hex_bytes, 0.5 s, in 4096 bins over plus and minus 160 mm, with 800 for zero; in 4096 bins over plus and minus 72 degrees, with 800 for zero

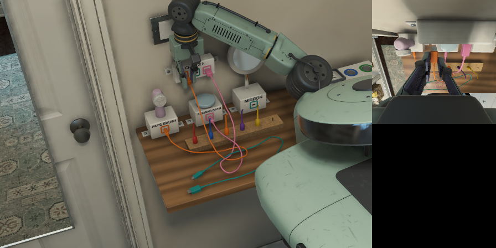R -68 823 1223, -4 99 14, 95 0 31, 16. Base. Camera 1012, -6 63 78, 100 9 0

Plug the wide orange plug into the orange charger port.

8947FD81E800800800FFD800800800
